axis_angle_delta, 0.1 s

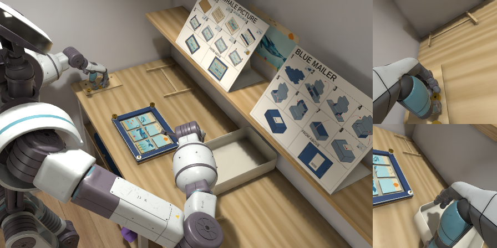R 616 -53 135, 0 1 -100, 82 58 0, 110, tips 22 -7 153, 34 123 155, 9 123 155. L 482 685 28, 0 0 -100, -97 -26 0, 15, tips 21 -41 152, 33 -77 154, 9 -76 153. Base. Camera -25 -972 1342, 40 61 -68, 86 -51 5

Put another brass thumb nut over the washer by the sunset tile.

right position: 0.0 0.0 0.0; gripper: 11.0; thumb: 0.0 0.0 0.0; index: 0.0 0.0 0.0; middle: 0.0 0.0 0.0
left rotation: 0.17 -0.94 0.30 0.1; gripper: 0.0; thumb: 0.2 -0.9 -0.3; index: -0.1 0.6 -0.2; middle: 0.0 0.3 -0.1
base: 0.0 0.0 0.0
